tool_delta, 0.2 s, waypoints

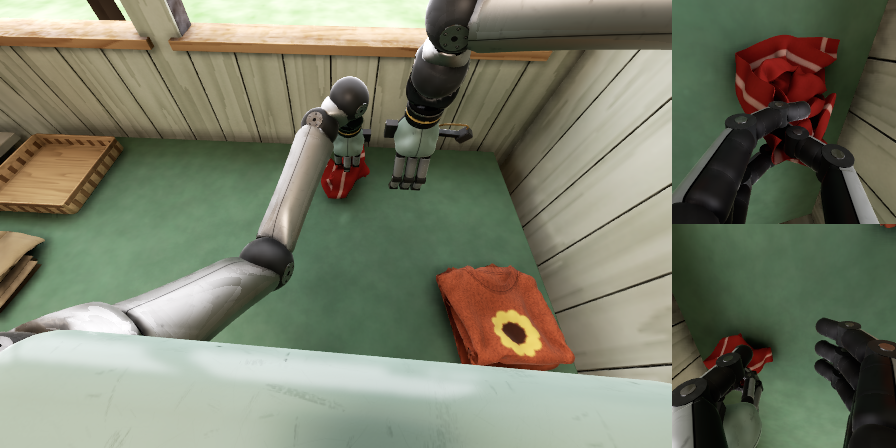R 148 421 413, 1 99 14, -7 14 -99, 60, tips 0 -40 145, 23 38 146, 0 38 146, -23 38 147. L 31 517 542, 2 96 29, 3 -29 96, 0, tips 0 -2 141, 23 13 139, 0 -17 150, -23 5 142. Base. Head 5 57. Camera 652, 0 84 54, 100 0 0

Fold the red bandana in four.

R500500500500500500501t500500500i500501500m500501500r500500500 L510523483494502495500t500481487i500501500m500526489r500505497 B500500500 E500499
